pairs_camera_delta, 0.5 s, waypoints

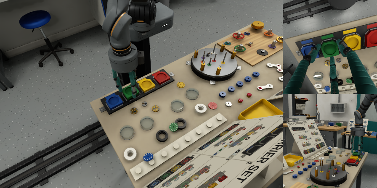R -49 -22 771, 8 63 77, 50 -69 52, 63. Base. Camera 616, -8 -63 -77

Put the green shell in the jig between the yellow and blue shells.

position x=+1 y=+6 z=+9 rotation rx=+0.0 ry=-0.1 rz=+0.0 grip=-3
